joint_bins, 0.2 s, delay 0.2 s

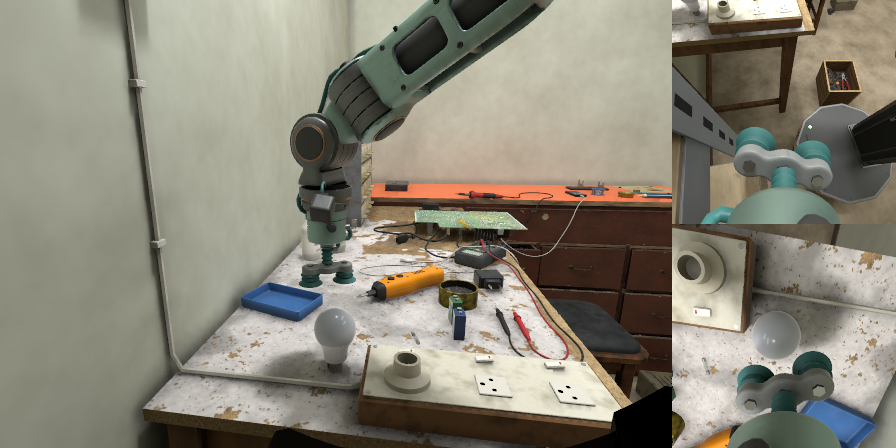R joints 130 16 -19 76 -8 -52 48, 606 -477 132, 0 -1 -100, 91 40 0, 40. L joints 138 36 49 123 13 -35 82, 410 53 237, -16 -66 -74, -93 36 -12, 40. Torso joints 565. Camera 502 14 335, 18 -96 -23, -98 -18 -1

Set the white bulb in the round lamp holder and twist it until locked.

125 126 131 128 129 130 130 0 128 128 128 128 128 128 128 255 128
